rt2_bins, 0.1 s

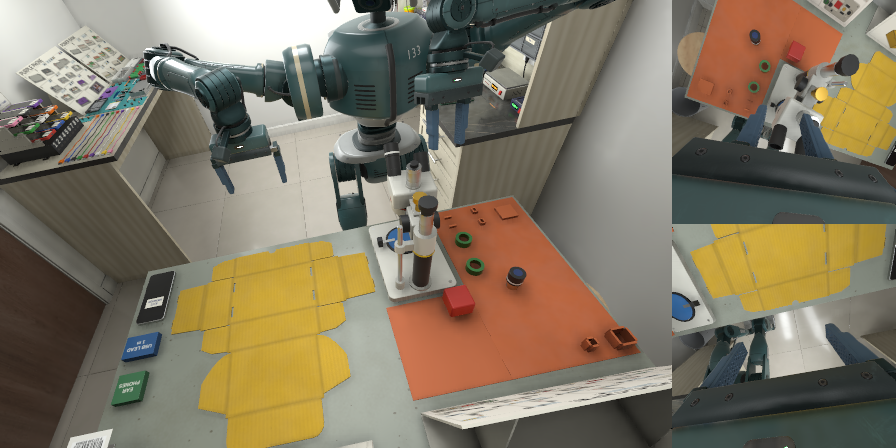R 320 -358 246, 0 0 -100, 0 -100 0, 110. L 399 37 308, 33 -5 -94, 18 -98 11, 47. Base. Camera 897 -208 667, -69 0 -73, 15 98 -14

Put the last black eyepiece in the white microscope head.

0 128 128 128 128 128 128 0 145 140 127 119 136 142 136 128 128 128
